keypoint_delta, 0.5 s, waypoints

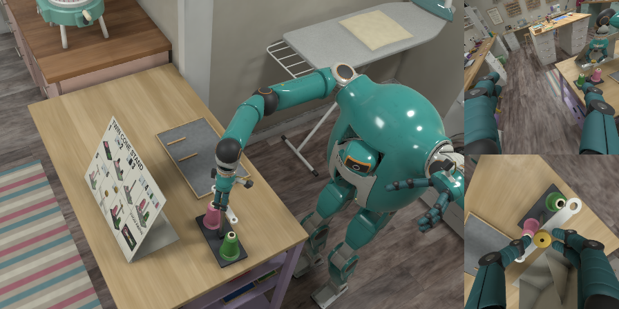R 61 1171 839, 1 100 1, -28 1 -96, 33, tips 0 -25 146, 12 24 147, -12 24 147. L 501 894 647, -87 38 -32, -23 28 93, 126, tips 0 75 145, 12 -74 147, -12 -74 147. Base. Camera 2207, 6 75 66, 100 -7 0

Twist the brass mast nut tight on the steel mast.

R499500497442500489557500513t500500500i500500500m500500500 L500500500 B500500500
